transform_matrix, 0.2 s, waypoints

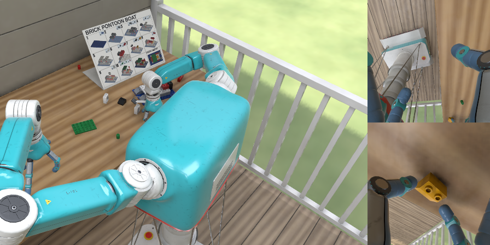R 314 -276 27, -17 7 -98, -37 -93 0, 43, tips 0 -28 123, 96 0 109, 0 28 123, -96 0 109. L 331 331 301, 1 0 -100, 87 49 0, 73, tips 0 43 123, 94 0 111, 0 -43 123, -93 0 111. Base. Camera -287 727 1134, 30 -66 -68, -86 -50 10
right matrix: 0.913 -0.370 -0.173 0.314 -0.363 -0.929 0.069 -0.276 -0.186 0.000 -0.982 0.027; gripper: 0.043; thumb: 0.000 -0.028 0.123; index: 0.096 0.000 0.109; middle: 0.000 0.028 0.123; ring: -0.096 0.000 0.109
left matrix: -0.489 0.872 0.005 0.331 0.872 0.490 -0.002 0.331 -0.004 0.004 -1.000 0.301; gripper: 0.073; thumb: 0.000 0.043 0.123; index: 0.094 0.000 0.111; middle: 0.000 -0.043 0.123; ring: -0.093 0.000 0.111
base: 0.000 0.000 0.000

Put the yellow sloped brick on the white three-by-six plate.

right matrix: 0.912 -0.372 -0.173 0.315 -0.367 -0.928 0.066 -0.276 -0.186 0.003 -0.983 0.020; gripper: 0.036; thumb: 0.000 -0.024 0.123; index: 0.095 0.000 0.108; middle: 0.000 0.025 0.123; ring: -0.095 0.000 0.108
left matrix: -0.489 0.872 0.005 0.331 0.872 0.489 -0.002 0.331 -0.004 0.004 -1.000 0.301; index: 0.097 0.000 0.108; ring: -0.096 0.000 0.108
